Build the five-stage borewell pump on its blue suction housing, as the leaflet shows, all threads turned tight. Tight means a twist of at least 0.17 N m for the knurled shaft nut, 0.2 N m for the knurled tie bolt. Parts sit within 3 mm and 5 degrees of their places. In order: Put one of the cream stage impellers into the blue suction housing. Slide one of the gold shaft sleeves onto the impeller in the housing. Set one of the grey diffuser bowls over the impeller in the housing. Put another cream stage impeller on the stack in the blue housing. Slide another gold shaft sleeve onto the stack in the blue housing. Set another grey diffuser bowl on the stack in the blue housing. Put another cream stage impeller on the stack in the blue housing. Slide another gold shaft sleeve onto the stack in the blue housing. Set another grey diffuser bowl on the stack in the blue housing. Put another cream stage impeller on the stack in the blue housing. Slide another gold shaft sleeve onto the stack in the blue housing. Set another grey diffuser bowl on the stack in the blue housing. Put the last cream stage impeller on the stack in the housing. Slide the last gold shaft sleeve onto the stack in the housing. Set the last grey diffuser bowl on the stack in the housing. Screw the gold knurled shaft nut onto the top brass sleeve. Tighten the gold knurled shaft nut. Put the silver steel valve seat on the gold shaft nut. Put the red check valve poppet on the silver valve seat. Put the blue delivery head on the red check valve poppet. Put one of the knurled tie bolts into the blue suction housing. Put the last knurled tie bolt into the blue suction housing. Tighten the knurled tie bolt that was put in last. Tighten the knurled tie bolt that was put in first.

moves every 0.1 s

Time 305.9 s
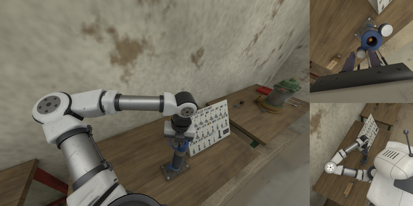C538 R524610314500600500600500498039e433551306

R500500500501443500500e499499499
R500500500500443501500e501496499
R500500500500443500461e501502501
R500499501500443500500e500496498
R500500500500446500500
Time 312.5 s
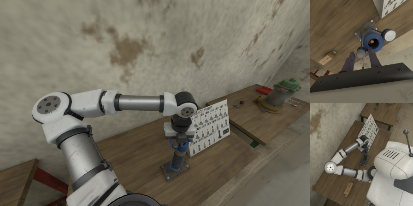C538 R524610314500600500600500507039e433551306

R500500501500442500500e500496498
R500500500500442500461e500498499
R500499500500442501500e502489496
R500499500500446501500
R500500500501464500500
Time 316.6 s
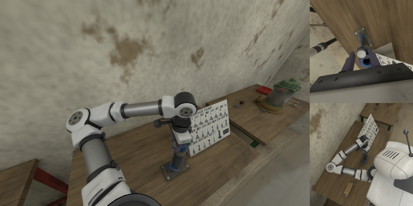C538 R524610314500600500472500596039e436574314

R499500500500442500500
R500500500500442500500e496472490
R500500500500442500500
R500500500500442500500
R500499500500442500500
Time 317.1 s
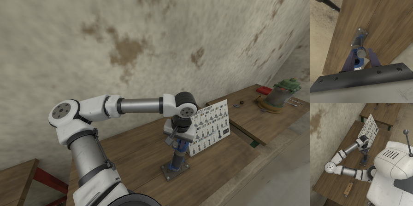C538 R524610314500600500404500527039e434560309

R500500500500442500500
R500500500500442500500
R500500500500442500500e500487494
R499499500501442500500e499500499
R500500501501442500500e499501500
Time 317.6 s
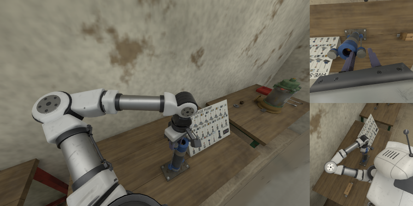C538 R524610314500600500427500432039e434551306

R500500500500442500500e501504502
R500500500500442500500e500497499
R500500500500442500500e499501500
R500500500501442500500e501498499
R500500500501442500500e500502500
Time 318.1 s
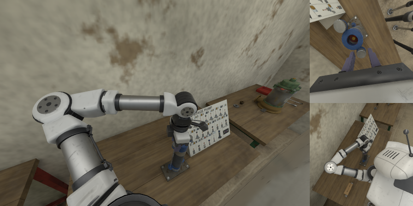C538 R524610314500600500520500402039e434551306

R500500500500442500500e500502501
R500500500500442500500e499500500
R500499500500442500500e500503501
R500500500500442500500e500497498
R500500500500442500500e500500500
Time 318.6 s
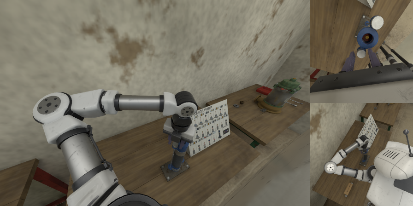C538 R524609314500600500594499466039e433551305

R500500500501442501500e499496499
R500500500501442500500e499502500
R500500500500442500500e500503501
R500500500500442500461e500500500
R500500500500442500500
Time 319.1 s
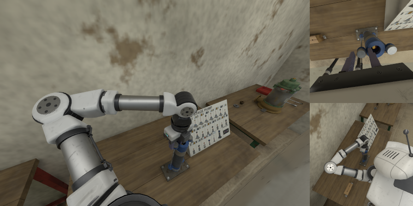C538 R524610314500600500579500562039e433551305

R500499500500446500500e502477489
R500499500500465500500
R500500500500489500500
R500500500500520500500
R500500500500544500500e499524512
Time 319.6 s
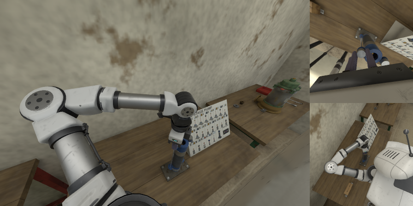C538 R524610314500600500548500588026e434546303

R500500500500556500500
R500500500500558500500
R500500500499558500500e501530513
R500500500499558500500
R500500500499558500500
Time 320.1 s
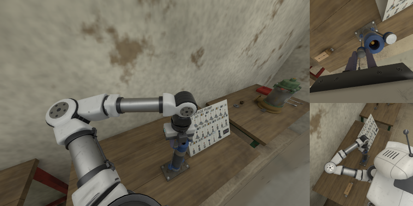C538 R524609314500600500600500507026e434561310

R500501500500558500500e503516507
R500501500500558500500e502509504
R500501500500558500500e502501501
R500501500500559500500e500501500
R500501500499559500500e500497499
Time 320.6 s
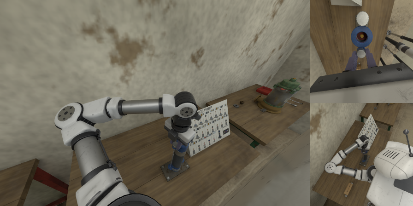C538 R524609314500600500558500419026e434565312

R500501500499558500500e501502501
R500501500499558500500e500500500
R500501500499558500500e500502501
R500501500499558500500e501499500
R500501500499558500500e501502501
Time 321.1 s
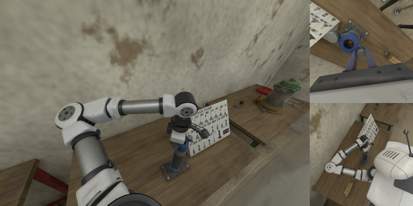C538 R524610314500600500461500408026e434565312

R500501500499559500500e500498499
R500501500499559500500e500501500
R500501500499558500500e500500500
R500501500499558500500e501502501
R500501500499558500500e500500500
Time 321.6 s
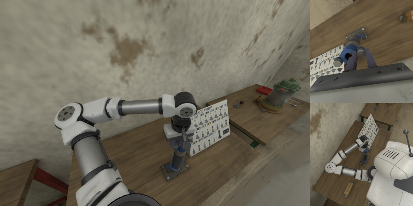C538 R524610314500600500401500485026e434566312

R500501500499558500500e502502501
R500501500500558500500e501497499
R500501500500559500500e501499500
R500501500500559500500
R500501500500558500500
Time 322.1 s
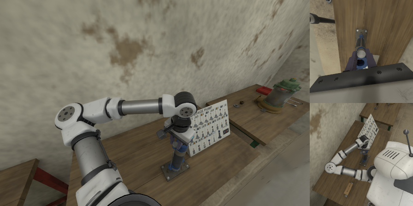C538 R524610314500600500436500577026e434567312

R500501500500554500514
R500501500500536500500
hold
hold
hold
hold
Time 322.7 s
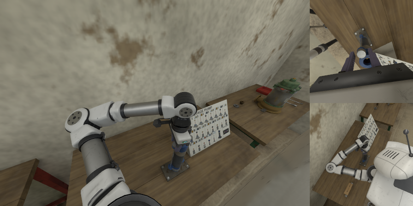C538 R524610314500600500483500598040e436574314

R500500500500477500500
R500500500500455500500
R500499500500443500500
R500499500500442500500
R500500500500441500500
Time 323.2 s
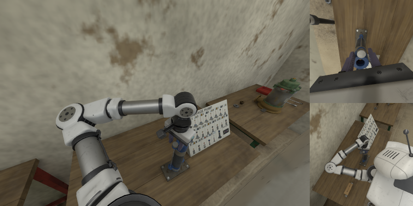C538 R524610314500600500423500564040e434565311

R500500500500442500500e497470488
R500500500500442500500
R500500500500442500500
R500500500500442500500e500483492
R500499500500442500500e500491496
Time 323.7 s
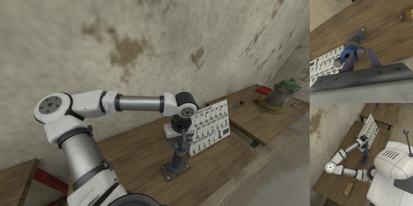C538 R524610314500600500405500468040e434552306

R500500500500442500500e500502501
R500500500501442500500e500497498
R500500500501442500500e500501500
R499499500500441500500e500498498
R500500500500442500500e500502501
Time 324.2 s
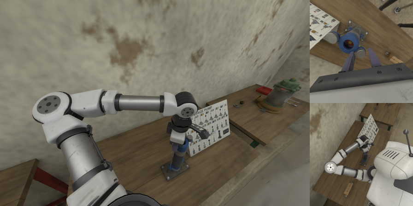C538 R524610314500600500479500402040e433551306

R500500500500442500500e500503501
R500500500500442500500e501500500
R500500500500441500500e500503501
R500500500501442500500e500496498
R500500500501442500500e500500500
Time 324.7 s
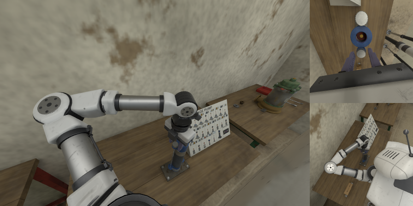C538 R524609314500600500572500431040e433551305

R500500500500442500500e500497499
R500500500500442500500e500502501
R500500501500442500500e501502501
R500500500500442500500e501500500
R500500500500441500500e501504502
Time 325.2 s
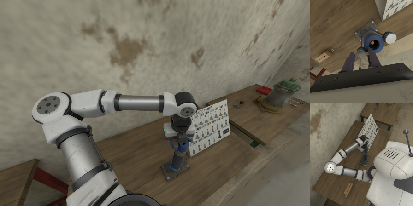C538 R524610314500600500597500525040e433551305

R500500500500441501461e501496499
R500500500500442500500
R500499500500446500500e501489495
R500499499500465500500e500502501
R500500500500489500500
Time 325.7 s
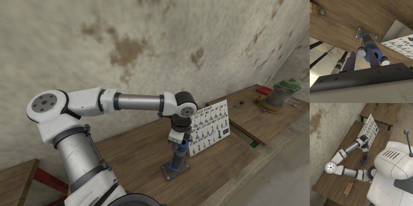C538 R524609314500600500539500592028e433549304

R500501501500519500500
R500501500500542500500e500521510
R500501500500554500500
R500501500500556500500e501520509
R500501500500556500500
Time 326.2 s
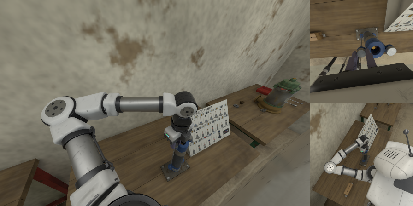C538 R524609314500600500587500550025e433557308

R500501500500557500500
R500501500500557500500
R500501500500557500500e503518507
R500501500499556500500e500502501
R500501500499557500500
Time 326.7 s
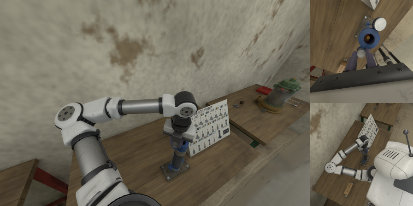C538 R524609314500600500590500456025e434565311

R500501500500557500500e500497499
R500501500500556500500e500503501
R500501500500550500500e502505502
R500501500499544500500e500500500
R501501500499540500500
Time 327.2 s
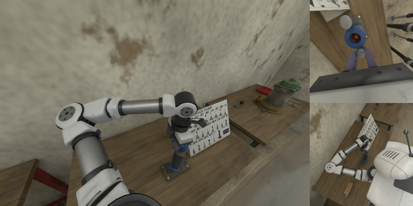C538 R524609314500600500522500402026e434565312

R500500500500538500500e500503501
R500500500500538500500e500497499
R500500500500536500500e499495498
R500500500500524500500
hold
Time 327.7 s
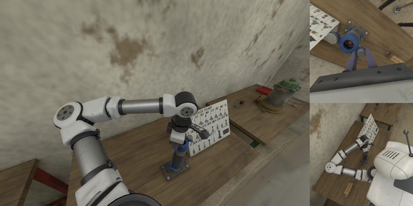C538 R524609314500600500465500406026e434565311

hold
hold
hold
R500500500499523500500e500499500
R500500500499545500500e500502501
R500500500500557500500e500500500
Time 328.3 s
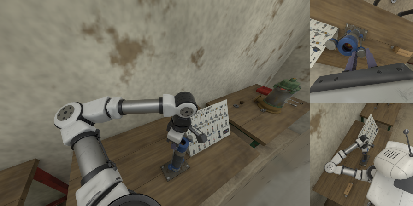C538 R524610314500600500439500421027e434565312

R500501500500555500500e500500500
R500501500500536500500
R500500500499515500500
hold
hold
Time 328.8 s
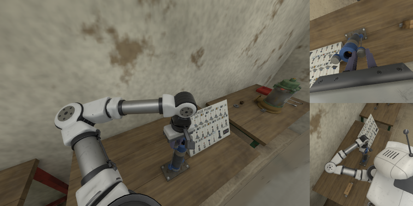C538 R524610314500600500408500461026e434566312

hold
R500500500500501500514
hold
hold
hold
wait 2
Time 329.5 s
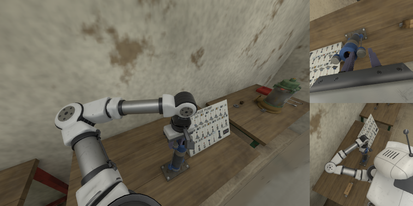C538 R524610314500600500408500462040e434566312

R501493499
R501479498
R503465495
R506454489
R507455486
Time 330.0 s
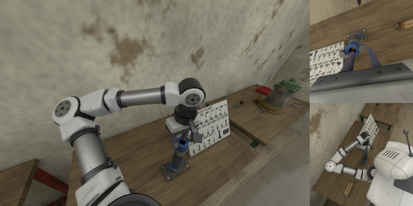C538 R525595311500600500408500462040e437559312

R507466485
R505480489
hold
R501498499
hold
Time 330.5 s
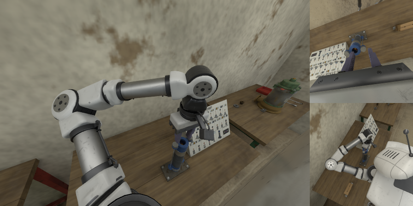C538 R527587307500600500408500462040e440552312

hold
hold
hold
hold
hold
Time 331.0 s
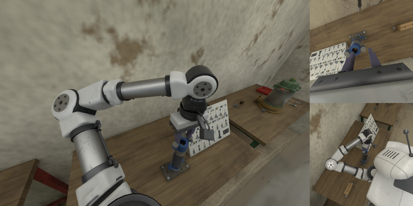C538 R527587307500600500408500462040e440552312

done
